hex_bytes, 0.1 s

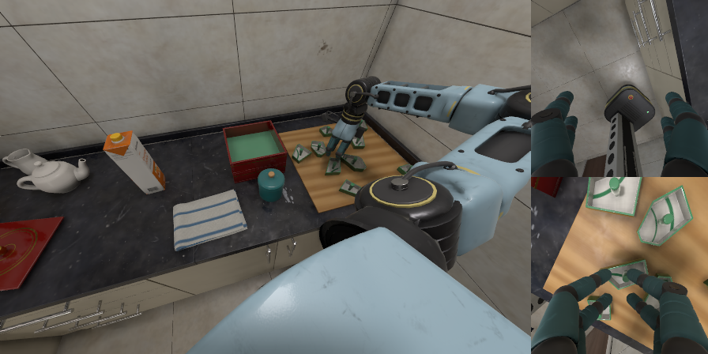R 257 453 472, -4 100 -5, 63 6 78, 18, tips 18 -17 131, 19 17 131, -19 17 131, -19 -18 131. L -464 359 -155, 0 100 0, 14 0 99, 112, tips 19 66 131, 19 -66 131, -19 -66 131, -19 66 131. Base. Head -40 52. Camera 1299, 0 78 62, 100 0 0

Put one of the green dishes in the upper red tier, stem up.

7C87FF8397D97FD7DBD63800800800800800800800800800800800800800800800800800800000800800800800800800800800800800800800800800800800800
